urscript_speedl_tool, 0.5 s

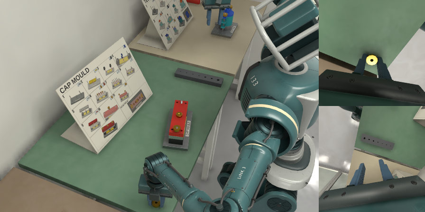R 246 744 1362, 0 100 0, -99 0 -14, 39. L -4 1031 636, -1 100 -1, 99 1 -16, 29. Base. Camera 1046, 0 68 74, 100 -1 0

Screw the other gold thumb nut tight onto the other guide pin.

speedl(in_tool([0.000, 0.000, 0.000, 0.00, 0.00, 0.00]), a=5) # right
rq_move(164) # right
speedl(in_tool([0.043, 0.000, -0.028, 0.01, -0.01, -0.22]), a=5) # left
rq_move(255) # left
set_base([0.000, 0.000, 0.000])
